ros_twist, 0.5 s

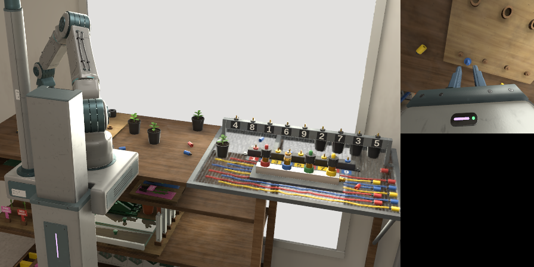R 457 395 80, 0 -1 -100, 37 -93 1, 27. Base. Camera -1423 -758 962, 89 23 -40, 26 -97 3

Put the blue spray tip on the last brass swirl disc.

twist: {linear: {x: 0.001, y: 0.000, z: -0.008}, angular: {x: -0.01, y: 0.00, z: 0.02}}
gripper: {position: 0.027}
cmd_vel: {linear: {x: 0.000, y: 0.000}, angular: {z: 0.000}}
